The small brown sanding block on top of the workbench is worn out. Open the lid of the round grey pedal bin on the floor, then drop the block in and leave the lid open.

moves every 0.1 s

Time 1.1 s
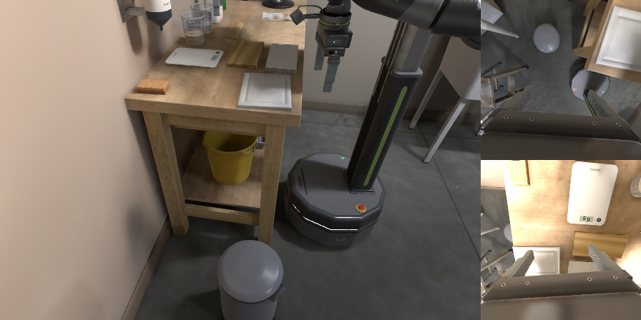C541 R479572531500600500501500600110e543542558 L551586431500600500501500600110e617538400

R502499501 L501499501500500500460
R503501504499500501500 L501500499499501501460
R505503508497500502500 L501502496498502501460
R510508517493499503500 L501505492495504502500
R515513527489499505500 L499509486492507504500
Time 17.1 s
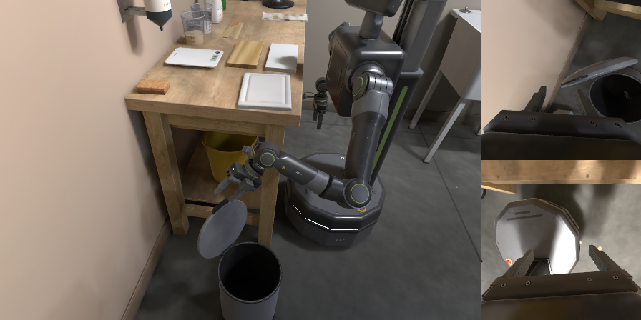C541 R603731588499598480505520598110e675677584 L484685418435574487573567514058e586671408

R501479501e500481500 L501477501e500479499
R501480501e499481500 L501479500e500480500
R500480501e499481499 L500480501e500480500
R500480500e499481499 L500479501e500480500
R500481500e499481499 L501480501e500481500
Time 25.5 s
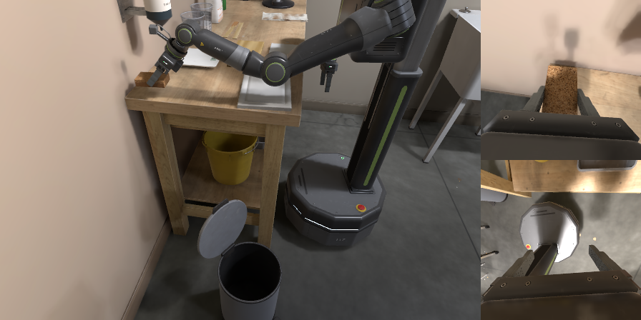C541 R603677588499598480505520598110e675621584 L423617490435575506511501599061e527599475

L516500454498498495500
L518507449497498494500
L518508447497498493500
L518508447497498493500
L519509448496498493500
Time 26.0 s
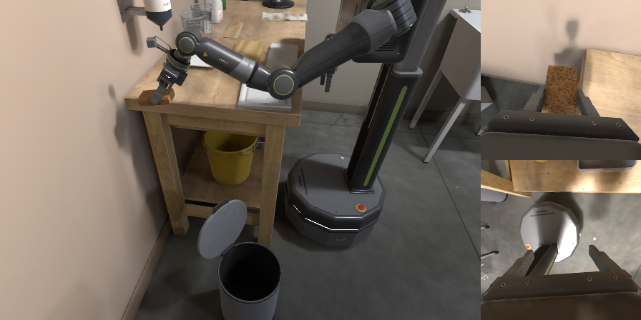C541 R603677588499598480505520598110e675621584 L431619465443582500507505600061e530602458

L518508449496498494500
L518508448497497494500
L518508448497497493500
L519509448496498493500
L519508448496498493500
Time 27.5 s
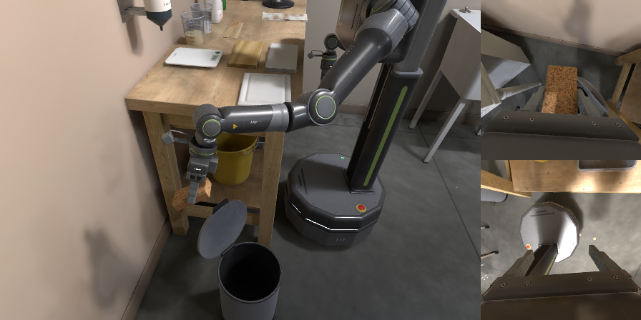C541 R603677588499598480505520598110e675621584 L468651387476595479500521598061e550603422

L529544495499499498500
L528545500
L527546505
L527546508
L527546509
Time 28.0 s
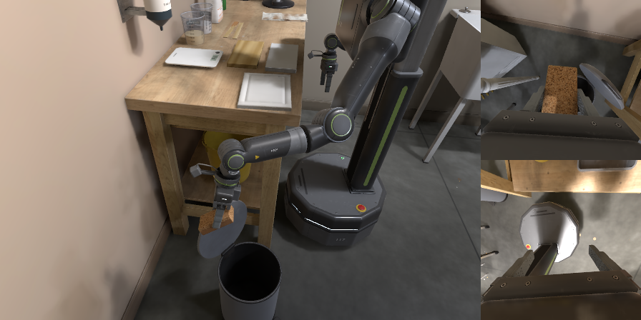C541 R603677588499598480505520598110e675621584 L481675386478595478500522598061e564616422

L526546509
L526546509
L526546509
L526546509
L526546509
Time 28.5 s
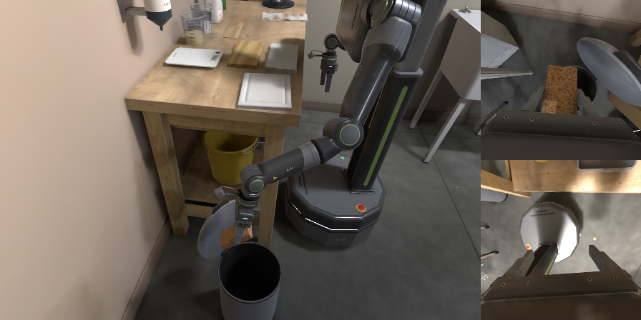C541 R603677588499598480505520598110e675621584 L497704391478595478500522598061e574627427

L526545509
L526545508
L524542508
L520535507
L514524505
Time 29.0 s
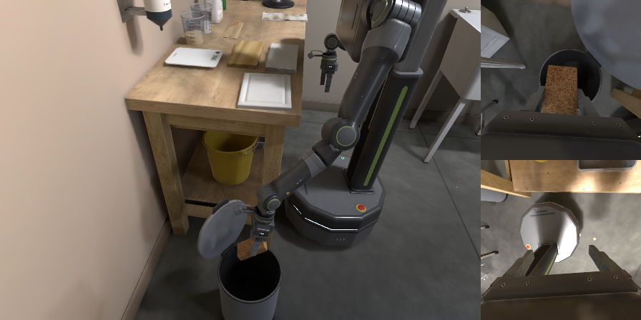C541 R603677588499598480505520598110e675621584 L509726395478595479500522598061e574631435

L509514504
L505506502
hold
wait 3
L500498500
hold
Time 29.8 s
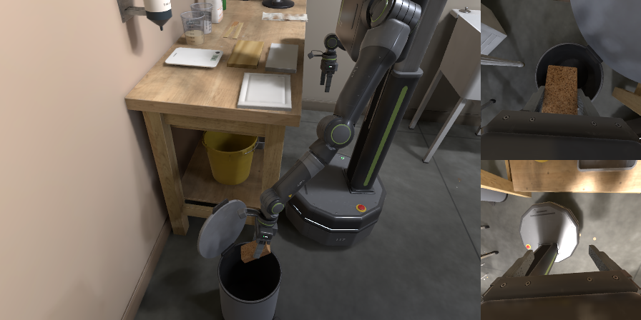C541 R603677588499598480505520598110e675621584 L512732396478595478500522598061e571631436

L500498501
L500498501
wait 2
R501501500 L500500500
R501506500e499507498 L501505500e498505501
R500514501e499515499 L501512501e502515500
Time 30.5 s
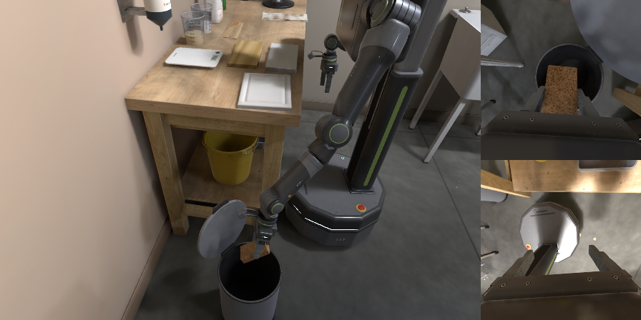C541 R603678588500598480505520598110e675622583 L512733396478595478500522598061e570631436

R500520501e499521500 L501519501e498519501
R501524501e499522499 L500524500e485514504
R501525501e499522499 L500525500e480512505
R501524501e499522499 L500522501e486515503
R501521501e499521499 L500519501e497519501
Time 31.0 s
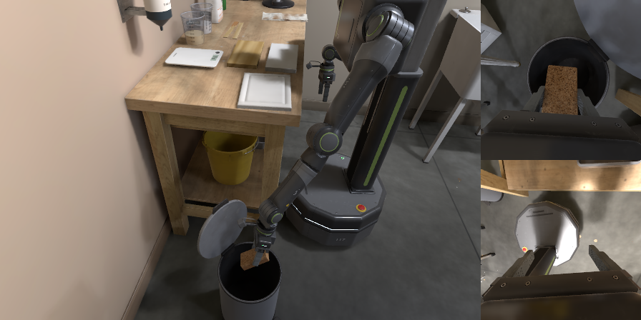C541 R603690588499598480505520598110e675634583 L512745396478595478499522598061e564640438

R501519501e499521499 L501518500e504522500
R501520500e499521499 L501519500e498519501
R501521500e499521499 L501520500e495518501
R500520501e499521500 L500519501e503523500
R500520501e499521500 L500518501e503523500
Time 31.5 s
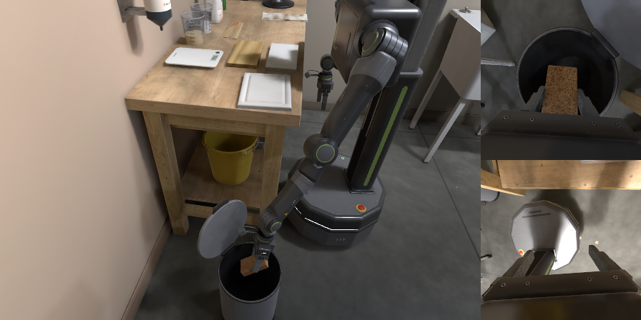C541 R603703588499598480505520598110e675645583 L512758396478595478500522598061e564652438

R501519501e499521500 L501518500e503522499
R501515501e500521500 L500514500e518529496
R501509501e500515501 L501508500e522525495
hold
hold
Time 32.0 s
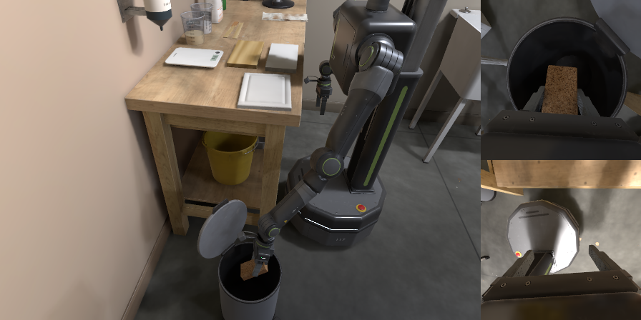C541 R603709588499598480505520598110e675654584 L512765396478595478499522598061e571663436

L500498501
hold
hold
L501499500500500500527
hold
hold
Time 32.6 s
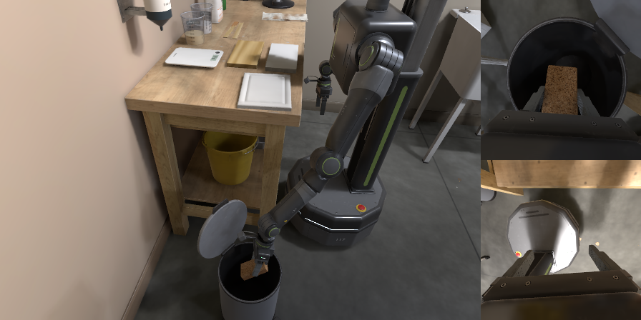C541 R603709588499598480505520598110e675654584 L512765396478595479500522598061e570663436

L500499501
hold
hold
L501497501
L502492501
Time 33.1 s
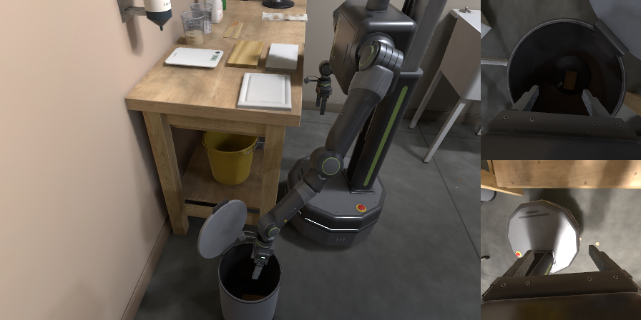C541 R603709588499598480505520598110e675654584 L512764396478595479500522598088e571663436

L504484502
L506474504
L507465505
L508458507
L509456508
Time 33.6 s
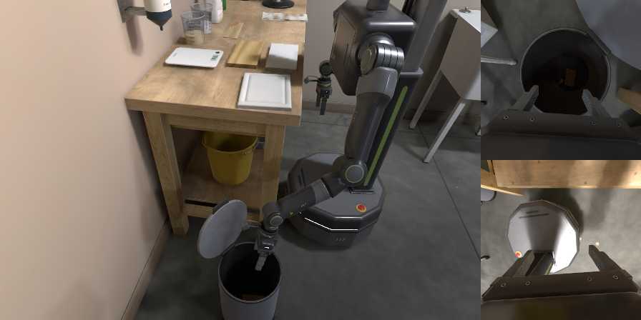C541 R603709588499598480505520598110e675654584 L515749399478595478500522597088e591667430

L508460507
L506469505
L504480504
L502489502
L501495501
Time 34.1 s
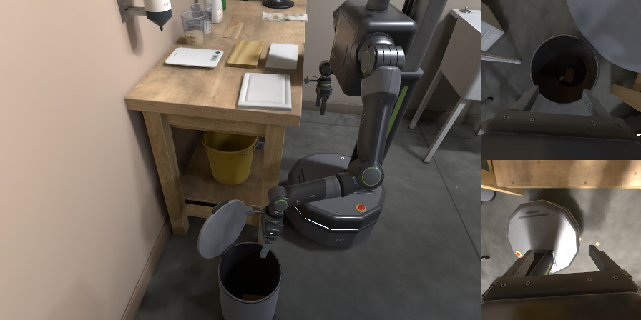C541 R603709588499598480505520598110e675654584 L518735401478595478499522598088e600665425

hold
L500499501
hold
hold
hold
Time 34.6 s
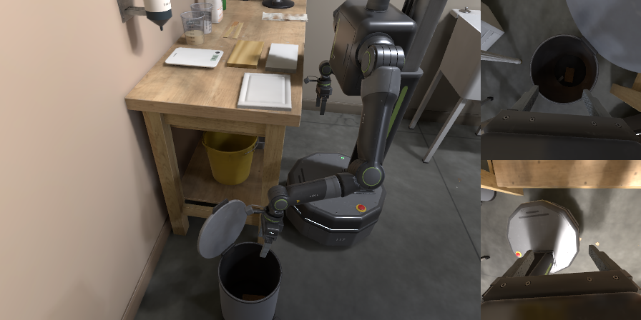C541 R603709588499598480505520598110e675654584 L518734401478595479500522598088e600665425

hold
hold
hold
hold
hold
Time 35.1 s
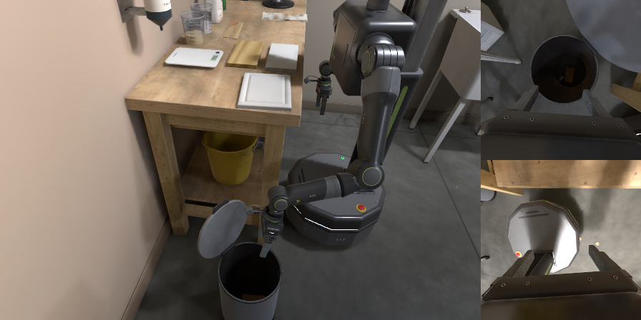C541 R603709588499598480505520598110e675654584 L518734401478595479500522598088e600665425

done
